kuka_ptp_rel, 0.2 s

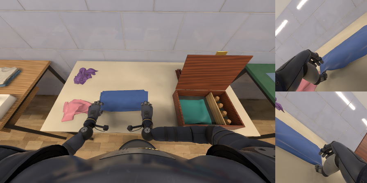R joints 23 26 -93 104 -47 -84 101, 404 -44 35, 53 -1 -85, 85 -1 53, 34, tips 15 23 124, 21 71 125, 4 71 125, -13 72 122, -27 74 109. L joints -27 38 -21 110 -61 -29 93, 407 265 35, 54 0 -84, -84 1 -54, 34, tips 15 -23 124, 21 -71 125, 4 -72 125, -13 -72 122, -27 -74 110. Torso joints 811. Base. Head 0 57. Camera 120 0 708, 54 0 -84, 0 -100 0

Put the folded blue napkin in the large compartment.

R: PTP_REL {A1 -0.92, A2 0.50, A3 -0.36, A4 1.15, A5 -1.00, A6 -0.87, A7 -0.15}
R: GRIP(37.7)
R: SET_thumb({thumb_x -0.8, thumb_y -1.7, thumb_z 0.0})
R: SET_index({index_x 0.0, index_y 1.4, index_z 0.0})
R: SET_middle({middle_x 0.0, middle_y 1.0, middle_z 0.0})
R: SET_ring({ring_x 0.0, ring_y 0.9, ring_z 0.0})
R: SET_little({little_x 0.0, little_y 1.4, little_z 0.0})
L: PTP_REL {A1 -2.12, A2 0.06, A3 1.01, A4 1.03, A5 -1.61, A6 0.19, A7 1.14}
L: GRIP(37.2)
L: SET_thumb({thumb_x -0.1, thumb_y 1.7, thumb_z 0.0})
L: SET_index({index_x 0.0, index_y -1.0, index_z 0.0})
L: SET_middle({middle_x 0.0, middle_y -1.4, middle_z 0.0})
L: SET_ring({ring_x 0.0, ring_y -1.4, ring_z 0.0})
L: SET_little({little_x 0.0, little_y -1.4, little_z 0.0})
